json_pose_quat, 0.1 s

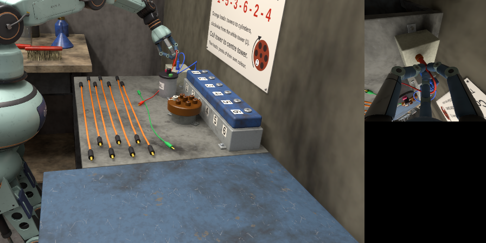R 666 360 116, 49 -36 -79, 67 -42 61, 4, tips 0 -8 144, 9 7 146, -8 6 147. Base. Camera 192 -1217 552, 30 86 -42, 95 -29 8
{"arm": {"position": [0.666, 0.360, 0.116], "rotation": [0.292, 0.832, 0.451, 0.137], "gripper": 0.004, "thumb": [0.000, -0.008, 0.144], "index": [0.009, 0.007, 0.146], "middle": [-0.008, 0.006, 0.147]}, "base": [0.000, 0.000, 0.000]}

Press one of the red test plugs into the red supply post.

{"arm": {"position": [0.666, 0.358, 0.113], "rotation": [0.290, 0.833, 0.452, 0.132], "gripper": 0.000, "thumb": [0.000, -0.014, 0.145], "index": [0.010, 0.005, 0.145], "middle": [-0.009, 0.005, 0.144]}}
